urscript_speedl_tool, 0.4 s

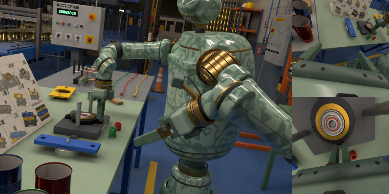R -135 408 1173, 0 100 0, 17 0 99, 11. L 49 255 673, -67 59 45, 47 -14 87, 110. Base. Camera 470, 3 25 97, 99 -13 0

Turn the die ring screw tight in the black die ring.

speedl(in_tool([0.002, -0.001, 0.000, 0.01, 0.01, 2.02]), a=5) # right
rq_move(237) # right
speedl(in_tool([0.000, 0.000, 0.000, 0.00, 0.00, 0.00]), a=5) # left
rq_move(0) # left
set_base([0.000, 0.000, 0.000])
